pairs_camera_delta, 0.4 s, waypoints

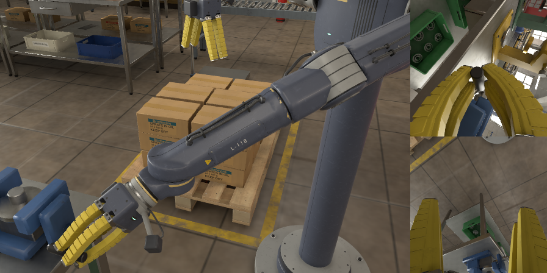R -4 -229 962, 1 85 53, 57 44 -70, 110. L -241 211 614, -75 64 -15, -18 -43 -89, 11. Camera 1474, -1 -85 -53

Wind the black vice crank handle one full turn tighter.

R: position x=+0 y=+0 z=+0 | L: position x=+10 y=-48 z=+12 rotation rx=+3.5 ry=+1.0 rz=-1.5 grip=-11
